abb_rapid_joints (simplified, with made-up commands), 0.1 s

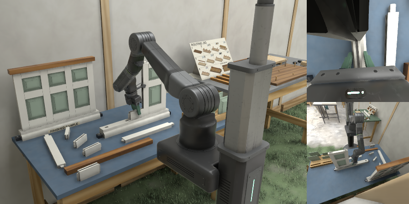R joints 4 75 56 -20 50 99, 713 -168 87, 0 -26 -97, -100 0 0, 35. Torso joints 519. Base. Camera -674 817 821, 73 -58 -37, -63 -78 0
MoveAbsJ [4.2,74.8,55.8,-19.8,49.8,98.8], v10, fine, tool0;
g_MoveTo 34.6;
Set_torso [518.9];
Set_base [0.0,0.0,0.0];

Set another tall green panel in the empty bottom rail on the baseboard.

MoveAbsJ [4.2,72.1,57.2,-19.4,51.1,98.3], v150, fine, tool0;
